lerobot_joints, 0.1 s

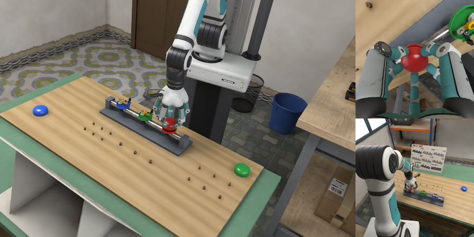R joints 1 14 125 0 41 -167, 481 -6 108, 0 0 -100, -97 24 0, 48, tips 0 -32 146, 30 -10 146, 19 26 146, -19 26 146, -31 -11 146. Torso joints 602. Base. Camera 1396 268 812, -78 -21 -58, -34 93 12
{"j1.pos": 1.0, "j2.pos": 14.4, "j3.pos": 124.9, "j4.pos": 0.2, "j5.pos": 40.5, "j6.pos": -167.1, "grip.pos": 30, "thumb_x.pos": 0.0, "thumb_y.pos": -31.7, "thumb_z.pos": 146.1, "index_x.pos": 30.2, "index_y.pos": -10.0, "index_z.pos": 146.2, "middle_x.pos": 18.7, "middle_y.pos": 26.1, "middle_z.pos": 146.2, "ring_x.pos": -18.9, "ring_y.pos": 25.5, "ring_z.pos": 146.2, "little_x.pos": -30.8, "little_y.pos": -10.5, "little_z.pos": 145.9, "t1.pos": 602.0, "forward.pos": 0.0, "left.pos": 0.0, "turn_left.pos": 0.0}

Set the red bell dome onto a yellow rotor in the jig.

{"j1.pos": 1.1, "j2.pos": 14.9, "j3.pos": 124.9, "j4.pos": 0.2, "j5.pos": 39.9, "j6.pos": -167.1, "grip.pos": 21, "thumb_x.pos": 0.0, "thumb_y.pos": -20.3, "thumb_z.pos": 141.7, "index_x.pos": 13.2, "index_y.pos": -3.7, "index_z.pos": 138.4, "middle_x.pos": 8.5, "middle_y.pos": 11.1, "middle_z.pos": 138.6, "ring_x.pos": -8.1, "ring_y.pos": 11.4, "ring_z.pos": 138.7, "little_x.pos": -14.5, "little_y.pos": -5.6, "little_z.pos": 138.9, "t1.pos": 602.0, "forward.pos": 0.0, "left.pos": 0.1, "turn_left.pos": 0.0}
